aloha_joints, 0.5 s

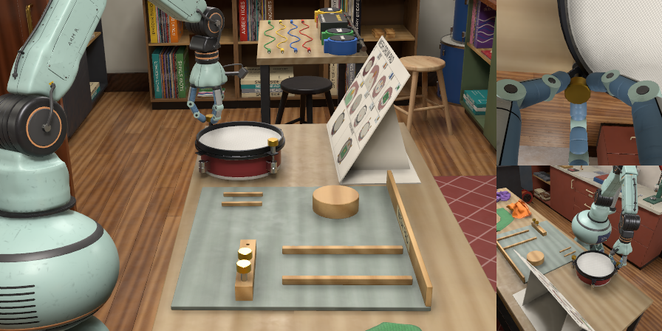R joints 37 28 91 7 53 166, 420 -317 953, 2 -1 -100, -90 44 -2, 20, tips 0 -19 146, 14 8 145, -17 9 146. Torso joints 249. Base. Camera -1341 -509 1538, 92 5 -38, 4 -100 -3
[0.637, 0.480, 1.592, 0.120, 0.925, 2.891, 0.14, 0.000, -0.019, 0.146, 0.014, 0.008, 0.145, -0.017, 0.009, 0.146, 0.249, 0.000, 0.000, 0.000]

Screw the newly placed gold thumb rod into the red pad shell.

[0.637, 0.482, 1.585, 0.120, 0.934, 2.362, 0.19, 0.000, -0.022, 0.146, 0.018, 0.011, 0.146, -0.020, 0.011, 0.146, 0.249, 0.000, 0.000, 0.000]
